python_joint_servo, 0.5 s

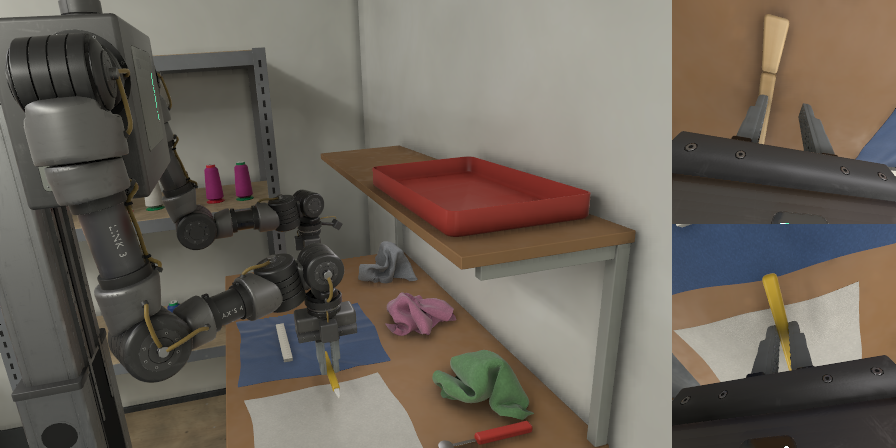R joints 2 4 -26 101 21 -101 -83, 396 -162 54, 1 0 -100, 100 -2 1, 13. L joints 8 3 5 89 17 -98 -26, 457 335 43, 0 0 -100, -6 -100 0, 39. Torso joints 945. Base. Camera 258 -959 592, 20 93 -30, 97 -23 -7
right.servo_j([0.032, 0.071, -0.461, 1.766, 0.366, -1.771, -1.453])
right.gripper.move(0.013)
left.servo_j([0.142, 0.053, 0.090, 1.559, 0.297, -1.715, -0.456])
left.gripper.move(0.039)
torso.move(0.945)
base.move(0.000, 0.000, 0.000)

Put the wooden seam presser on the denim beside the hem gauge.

right.gripper.move(0.010)
left.servo_j([0.137, 0.056, 0.152, 1.549, 0.291, -1.702, -0.490])
